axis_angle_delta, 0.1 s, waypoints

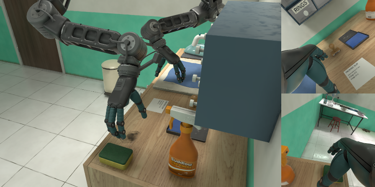R 524 73 152, 8 27 -96, 89 -45 -6, 89, tips 15 -5 124, 21 97 126, 4 99 125, -12 99 122. L 116 143 107, 4 -2 -100, -35 -94 0, 96, tips 15 12 123, 21 -106 124, 4 -106 125, -13 -107 122. Camera 1013 197 550, -84 -17 -51, -19 98 -2

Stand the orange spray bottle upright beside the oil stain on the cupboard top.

right position: -0.2 1.0 -0.5; rotation: 0.86 -0.43 0.28 9.0; gripper: 8.2; thumb: 0.0 0.6 0.1; index: 0.0 -0.2 0.0; middle: 0.0 -0.2 0.0; ring: 0.0 -0.2 0.0
left position: 0.0 0.0 0.0
